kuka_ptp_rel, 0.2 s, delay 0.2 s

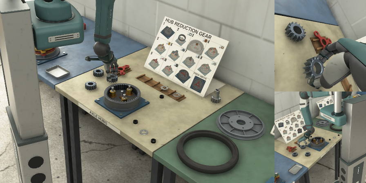R joints -39 87 102 -47 -11, 392 278 48, 9 -9 -99, 67 74 -1, 47, tips 15 15 124, 23 77 125, 7 78 125. Torso joints 969. Base. Camera -263 -1368 1084, 37 76 -54, 91 -42 3

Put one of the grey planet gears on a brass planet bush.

PTP_REL {A1 5.30, A2 -2.24, A3 4.94, A4 -2.81, A5 -0.41}
GRIP(32.4)
